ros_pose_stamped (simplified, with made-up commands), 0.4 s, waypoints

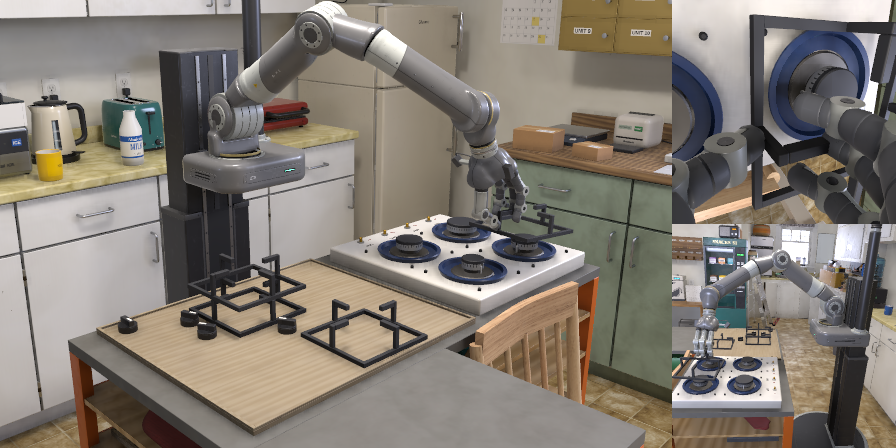R 720 265 155, 4 41 -91, 10 91 41, 41, tips 0 -26 175, 30 15 175, 0 38 180, -30 15 175. Base. Camera 1625 -1164 645, -68 67 -30, 70 71 0
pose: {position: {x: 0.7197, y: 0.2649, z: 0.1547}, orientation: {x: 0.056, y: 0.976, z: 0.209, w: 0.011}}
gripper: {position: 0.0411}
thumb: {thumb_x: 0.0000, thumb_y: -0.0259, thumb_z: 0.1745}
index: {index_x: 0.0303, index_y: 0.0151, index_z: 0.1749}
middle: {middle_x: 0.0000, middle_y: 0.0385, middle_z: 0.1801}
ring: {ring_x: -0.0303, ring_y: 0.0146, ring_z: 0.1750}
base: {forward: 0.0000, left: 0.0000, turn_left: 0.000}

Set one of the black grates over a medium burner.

pose: {position: {x: 0.7227, y: 0.2903, z: 0.1407}, orientation: {x: 0.009, y: 0.976, z: 0.218, w: 0.004}}
gripper: {position: 0.0257}
thumb: {thumb_x: 0.0000, thumb_y: -0.0097, thumb_z: 0.1690}
index: {index_x: 0.0303, index_y: 0.0159, index_z: 0.1750}
middle: {middle_x: 0.0000, middle_y: 0.0116, middle_z: 0.1729}
ring: {ring_x: -0.0303, ring_y: 0.0154, ring_z: 0.1751}
